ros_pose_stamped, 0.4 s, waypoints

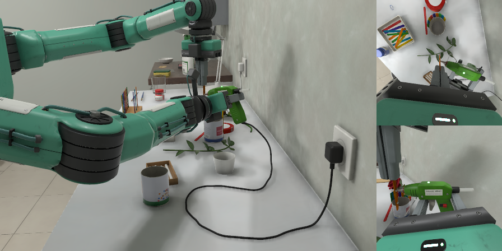R 734 241 181, 68 73 -3, 69 -62 37, 55. L 651 293 227, 0 0 -100, 84 -55 0, 1. Base. Camera 636 -801 438, -3 95 -30, 100 2 -4
right_pose: {position: {x: 0.7341, y: 0.2412, z: 0.1813}, orientation: {x: -0.592, y: -0.405, z: -0.679, w: 0.155}}
right_gripper: {position: 0.0553}
left_pose: {position: {x: 0.6513, y: 0.2925, z: 0.2271}, orientation: {x: 0.879, y: 0.476, z: 0.000, w: 0.001}}
left_gripper: {position: 0.0007}
base: {forward: 0.0000, left: 0.0000, turn_left: 0.000}

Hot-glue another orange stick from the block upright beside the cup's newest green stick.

right_pose: {position: {x: 0.7347, y: 0.2414, z: 0.1815}, orientation: {x: -0.593, y: -0.405, z: -0.679, w: 0.154}}
left_pose: {position: {x: 0.6306, y: 0.3322, z: 0.2271}, orientation: {x: 0.877, y: 0.480, z: 0.001, w: 0.001}}
left_gripper: {position: 0.0000}
base: {forward: 0.0000, left: -0.0001, turn_left: 0.000}
